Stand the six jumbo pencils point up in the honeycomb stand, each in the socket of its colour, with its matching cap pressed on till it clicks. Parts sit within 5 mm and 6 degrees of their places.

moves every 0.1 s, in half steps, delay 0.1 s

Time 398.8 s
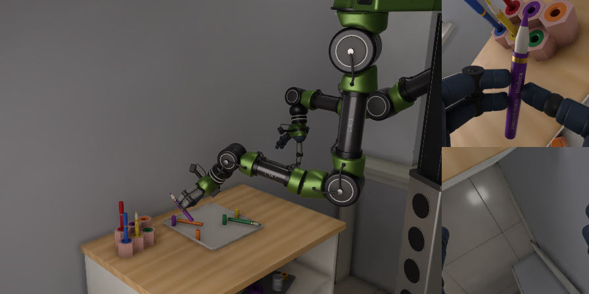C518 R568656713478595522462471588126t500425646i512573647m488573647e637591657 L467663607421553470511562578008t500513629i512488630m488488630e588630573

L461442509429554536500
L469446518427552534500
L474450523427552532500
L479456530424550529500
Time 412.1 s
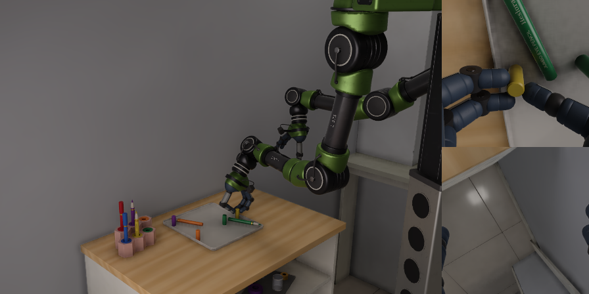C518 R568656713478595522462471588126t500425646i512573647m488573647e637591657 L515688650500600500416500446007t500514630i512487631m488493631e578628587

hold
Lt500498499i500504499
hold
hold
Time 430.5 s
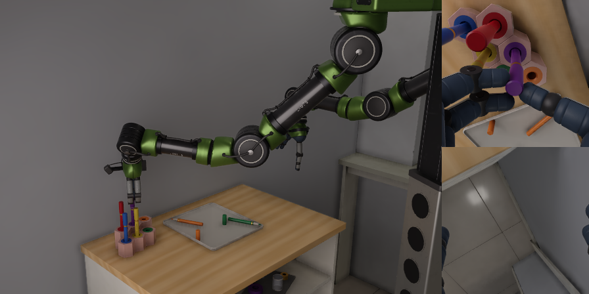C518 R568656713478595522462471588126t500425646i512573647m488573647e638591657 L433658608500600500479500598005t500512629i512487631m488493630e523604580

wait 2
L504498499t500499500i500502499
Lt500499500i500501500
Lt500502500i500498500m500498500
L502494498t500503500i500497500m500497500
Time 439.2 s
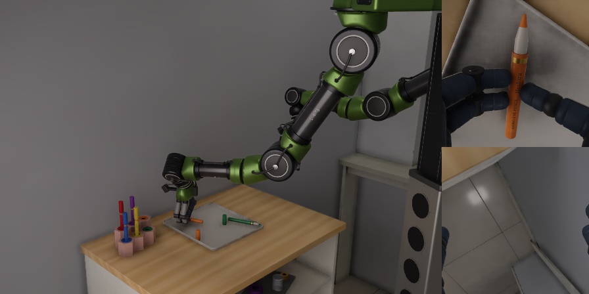C518 R568656713478595522462471588126t500425646i512573647m488573647e637591657 L472689639500600504536496593007t500512629i512489631m488488631e545618589

L495462495512500512500
L490454492518500519500
L481452487529502535500
L468450480543502555500
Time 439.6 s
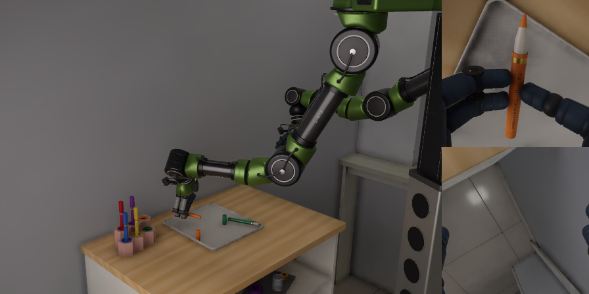C518 R568656713478595522462471588126t500425646i512573647m488573647e637591657 L470683638491599512536492593007t500512629i512489631m488488631e549620587

L461446475550500568500
L454442470549496576500
L449436465544490581500
L444434462540486584500
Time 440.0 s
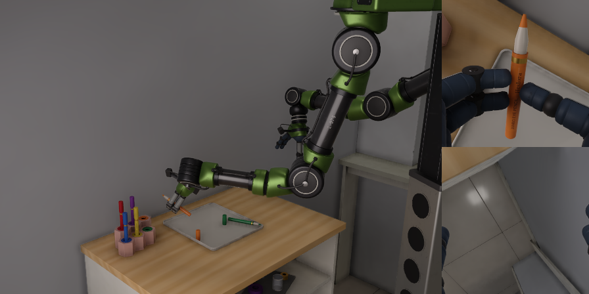C518 R568656713478595522462471588126t500425646i512573647m488573647e637591657 L462674634455581538542482589007t500512629i512489631m488488631e562626579

L441430456533478585500
L438428453526472585500
L435428447516466584500
L434434443507460580500
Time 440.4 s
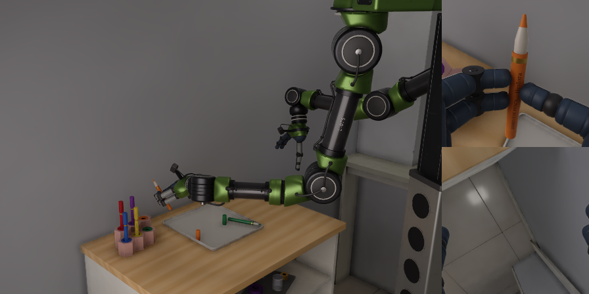C518 R568656713478595522462471588126t500425646i512573647m488573647e637591657 L450660627418540541539485591007t500512629i512489631m488488631e573628575

L441446446499460569500
L453466456494464554500
L470488471492474534500
L487506484
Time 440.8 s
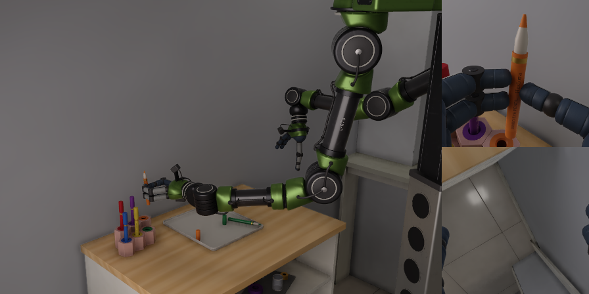C518 R568656713478595522462471588126t500425646i512573647m488573647e637591657 L439651618402504521521498598007t500512629i512489631m488489631e573628575

L499510494
hold
hold
hold
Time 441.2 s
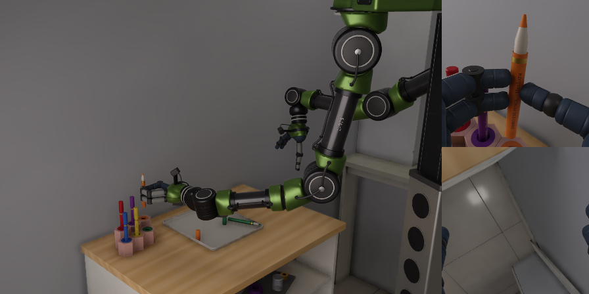C518 R568656713478595522462471588126t500425646i512573647m488573647e637591657 L438653617401500517517500599007t500512629i512489631m488489631e572628576

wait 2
L498506502500500502500
L497514505
L497526507
L497536505t500498499i500503498m500503498
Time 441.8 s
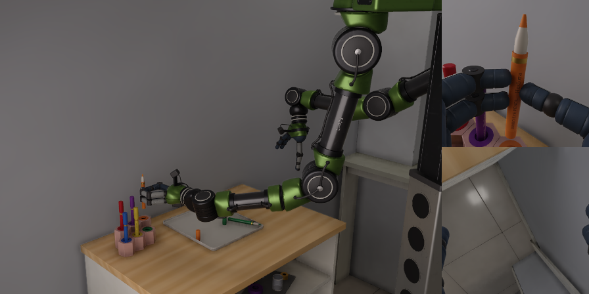C518 R568656713478595522462471588126t500425646i512573647m488573647e637591657 L437655618401500517517500599007t500512629i512489631m488489631e571628576

L498538502
L500536500
L502526500
L502520500
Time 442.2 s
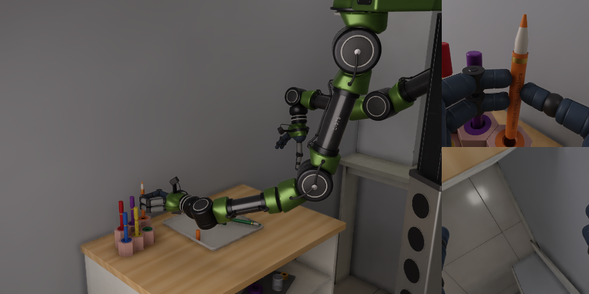C518 R568656713478595522462471588126t500425646i512573647m488573647e637591657 L437661618401499517517500599007t500513629i512489630m488489630e567627577

L502518500
L502518500
L502520498
L502524498
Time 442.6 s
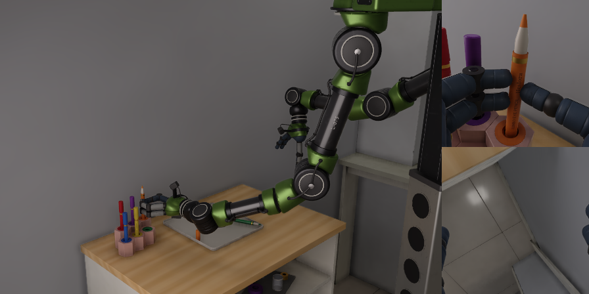C518 R568656713478595522462471588126t500425646i512573647m488573647e637591657 L437665619401499517517500599007t500513629i512489630m488489630e565627577

L502526498
L504528499
L504522499
L502516500
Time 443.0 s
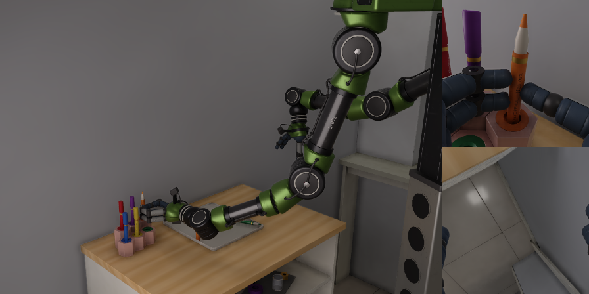C518 R568656713478595522462471588126t500425646i512573647m488573647e637591657 L437671618401499517517500599007t500513629i512489630m488489630e562626578

hold
hold
hold
hold
Lt500499500i500501500m500501500
